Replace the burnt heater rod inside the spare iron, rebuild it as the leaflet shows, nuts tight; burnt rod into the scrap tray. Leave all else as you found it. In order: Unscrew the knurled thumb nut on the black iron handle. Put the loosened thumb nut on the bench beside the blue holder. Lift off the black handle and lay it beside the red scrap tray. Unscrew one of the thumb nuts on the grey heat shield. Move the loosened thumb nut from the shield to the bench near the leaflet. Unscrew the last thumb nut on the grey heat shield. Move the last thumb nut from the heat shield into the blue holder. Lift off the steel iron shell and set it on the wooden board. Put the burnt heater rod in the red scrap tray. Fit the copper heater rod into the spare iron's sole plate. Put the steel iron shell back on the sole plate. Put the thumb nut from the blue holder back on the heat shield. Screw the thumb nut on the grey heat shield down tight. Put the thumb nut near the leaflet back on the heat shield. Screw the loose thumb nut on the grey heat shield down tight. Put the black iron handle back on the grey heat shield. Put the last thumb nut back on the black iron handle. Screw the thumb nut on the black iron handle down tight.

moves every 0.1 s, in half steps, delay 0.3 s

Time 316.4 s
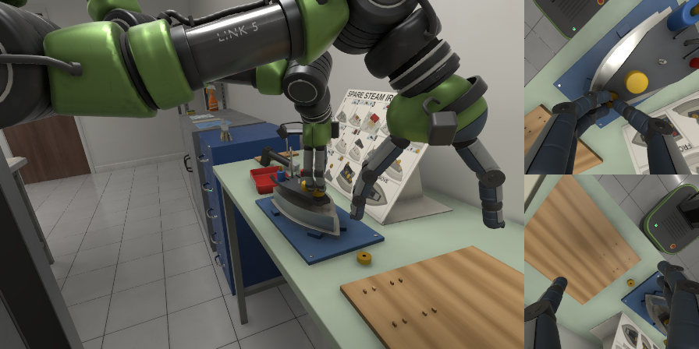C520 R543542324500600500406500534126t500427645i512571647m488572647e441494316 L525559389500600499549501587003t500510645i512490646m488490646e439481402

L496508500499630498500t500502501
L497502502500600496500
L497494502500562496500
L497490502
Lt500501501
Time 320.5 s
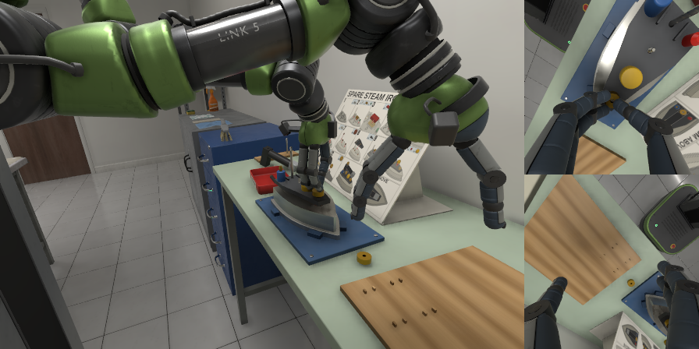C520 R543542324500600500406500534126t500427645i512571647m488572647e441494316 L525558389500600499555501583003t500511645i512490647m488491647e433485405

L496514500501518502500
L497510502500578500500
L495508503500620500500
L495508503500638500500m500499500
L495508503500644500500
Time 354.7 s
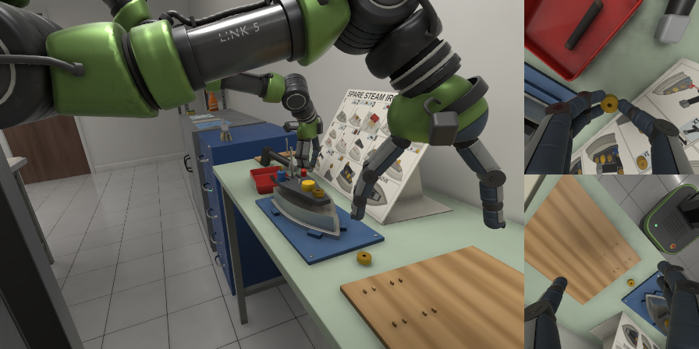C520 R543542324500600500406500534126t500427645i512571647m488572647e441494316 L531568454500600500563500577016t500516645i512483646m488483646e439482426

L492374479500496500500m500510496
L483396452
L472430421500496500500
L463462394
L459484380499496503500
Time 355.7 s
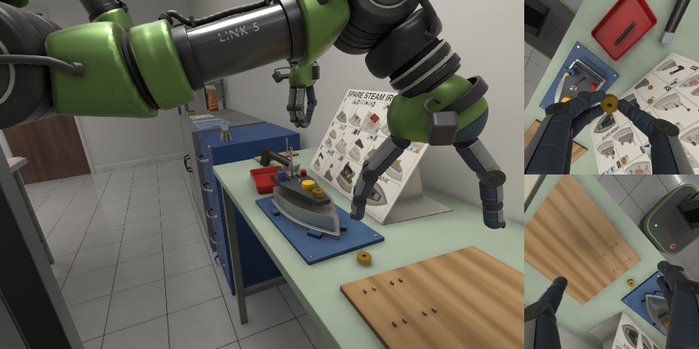C520 R543542324500600500406500534126t500427645i512571647m488572647e441494316 L524532432500600500560500580015t500516645i512484646m488484646e428488418

L480592451500496500500
L489598477
L496588493498498501500
L497570499
L498552501
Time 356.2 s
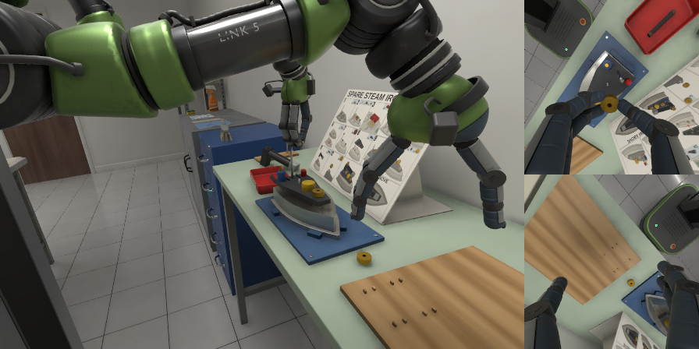C520 R543542324500600500406500534126t500427645i512571647m488572647e441494316 L518541412500600501558499582015t500516645i512484646m488484646e422490413

L496534500
L497518499
hold
hold
hold
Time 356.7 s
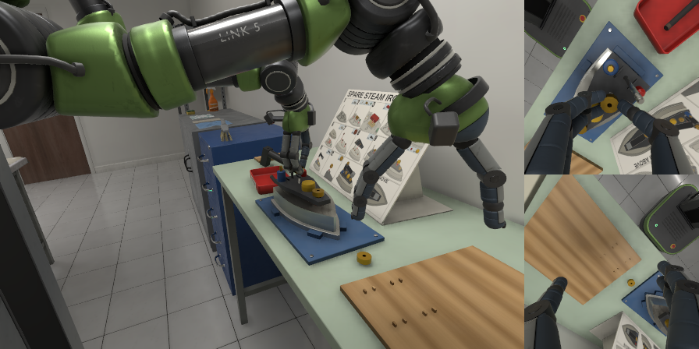C520 R543542324500600500406500534126t500427645i512571647m488572647e441494316 L518556411499600500557500582015t500516645i512484646m488484646e423490413

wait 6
L498500501
hold
hold
L498498501
hold
hold
L498504501
L499508503
L499510503
L498508501
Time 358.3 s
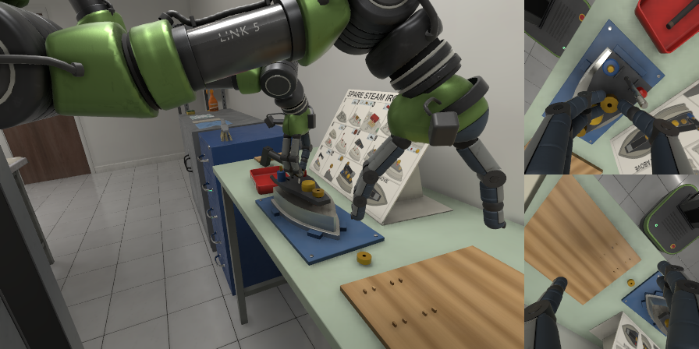C520 R543542324500600500406500534126t500427645i512571647m488572647e441494316 L518557411500600500557500582015t500516645i512484646m488484646e423490413

L497506502
L497504502
L497504502
L497504499
L497504499
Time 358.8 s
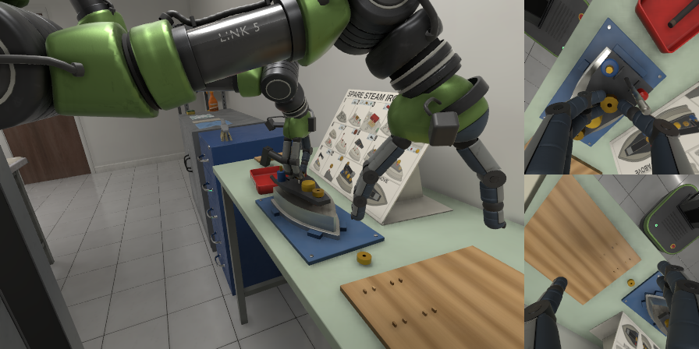C520 R543542324500600500406500534126t500427645i512571647m488572647e441494316 L518559411500600500557500582015t500516645i512484646m488484646e424489413

hold
L498500501
hold
hold
L498502501
L498504501
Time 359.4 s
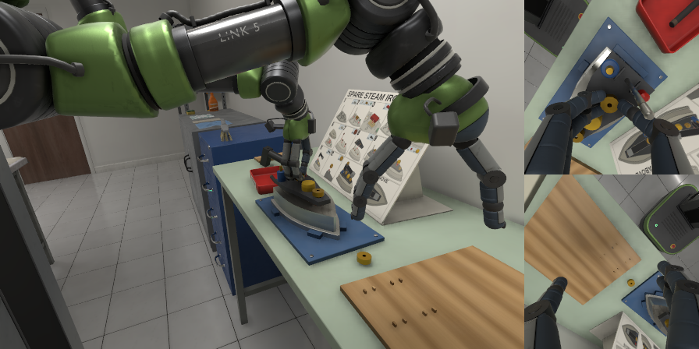C520 R543542324500600500406500534126t500427645i512571647m488572647e441494316 L518560411500600500557500582015t500516645i512484646m488484646e424489413

L498506501
L498506501499504498500
L498504501499528498500
L500502500500556500500
L500502500502578499500
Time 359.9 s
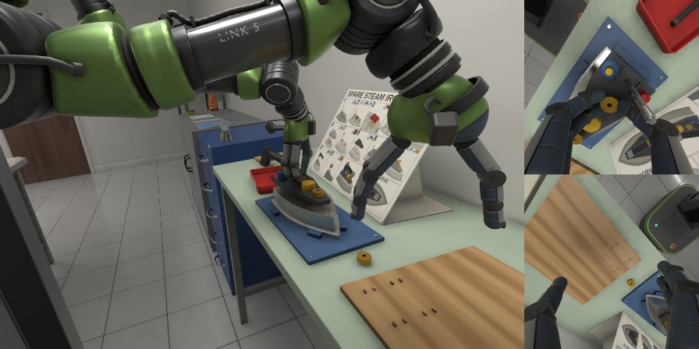C520 R543542324500600500406500534126t500427645i512571647m488572647e441494316 L518561411500600500557500582015t500516645i512484646m488484646e424489413

L500502500502588499500
L499502498501590497500
L500500500499586498500
L498500501499562498500
L498500501501536497500
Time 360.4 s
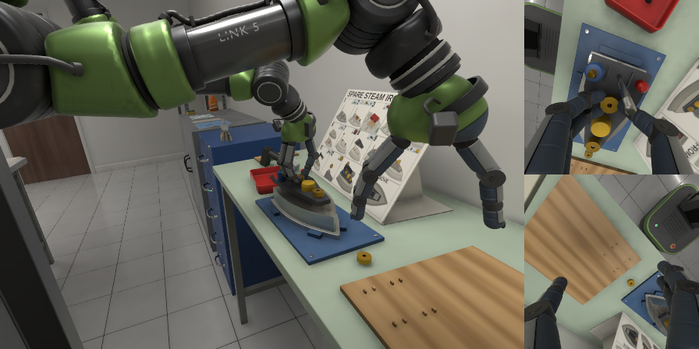C520 R543542324500600500406500534126t500427645i512571647m488572647e442494316 L518561411499600500590501544015t500516645i512484646m488484646e418491415

hold
hold
hold
hold
Lt500495498i500505498m500505498
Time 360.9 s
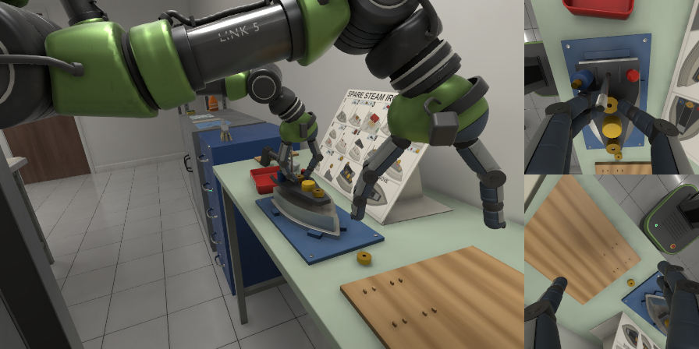C520 R543542324500600500406500534126t500427645i512571647m488572647e442494316 L518561411500600500598500518015t500515645i512484646m488483646e416492416

L498498501498500501500t500501500i500501500m500501500
Lt500502500i500498500m500499500
L498494501t500502500i500497500m500497500
L496480500t500503500i500496500m500496500
L495468499t500503500i500496500m500496500
L493470500i500498500
Lt500503500i500499500m500499500
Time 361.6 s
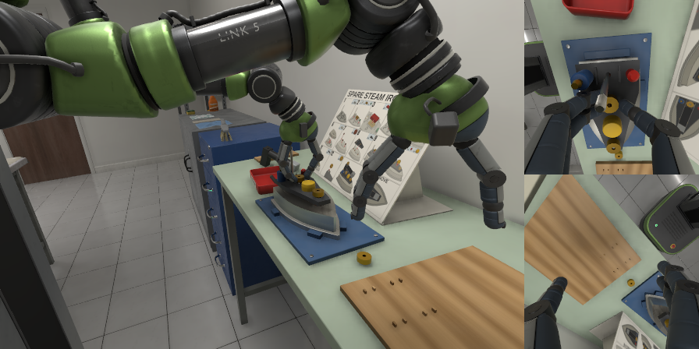C520 R543542324500600500406500534126t500427645i512571647m488572647e442494316 L518561411500600500598500518019t500518645i512482646m488481646e416492416

Lt500503500i500499500
hold
hold
hold
L500498500500480500500t500496500i500504500m500504500
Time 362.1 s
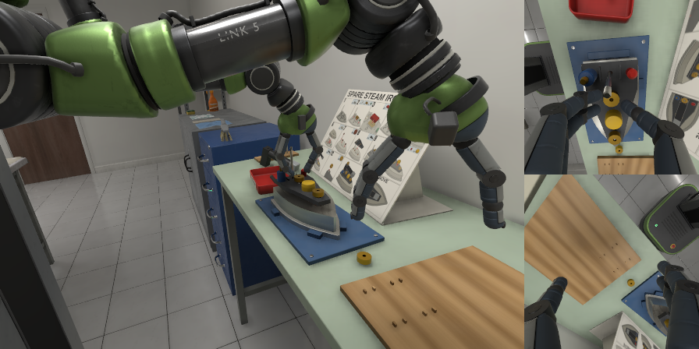C520 R543542324500600500406500534126t500427645i512571647m488572647e441494316 L517557411500600500598500518027t500523645i512478646m488478646e414492416

L497500499500458500500
L497500499502442499500t500496500i500504500m500504500
L497500499502436499500t500496500i500504500m500504500
L500498500502434499500t500496500i500504500m500504500
L500498500500434500500t500496500i500504500m500504500
L500496500500434500500t500496500i500504500m500504500
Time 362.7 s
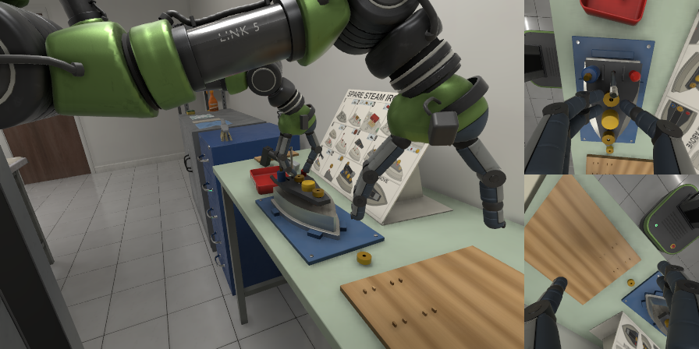C520 R543542324500600500406500534126t500427645i512571647m488572647e441494316 L517557410500600499594500535021t500520645i512481646m488481646e416492416

L498498501500436500500t500496500i500504500m500504500
L498498501500436500500t500496500i500504500m500504500
L497500502500434500500t500499500i500501500m500501500
L498498501500434500500t500495498i500504499m500504499
L497500499501438502500t500499500i500501500m500501500
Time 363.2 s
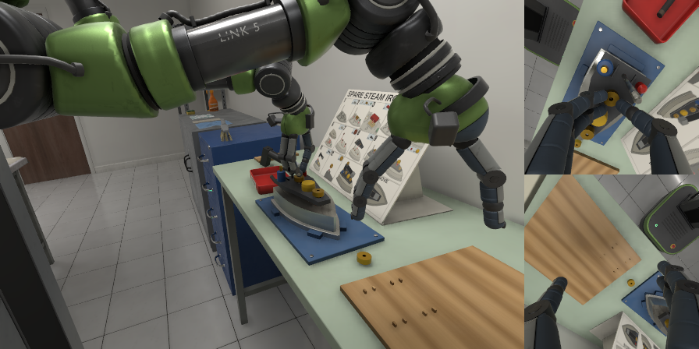C520 R543542324500600500406500534126t500427645i512571647m488572647e441494316 L518557410500600500567500574010t500514645i512487646m488487646e421490413

L500506500501456502500t500495498i500504498m500504498
L497514499501484502500t500501502i500500501m500500501
L498514501500538500500t500498499i500502499m500502499
L496508500500588500500t500494497i500505498m500505498
L496506500500626500500t500502501i500500501m500499501
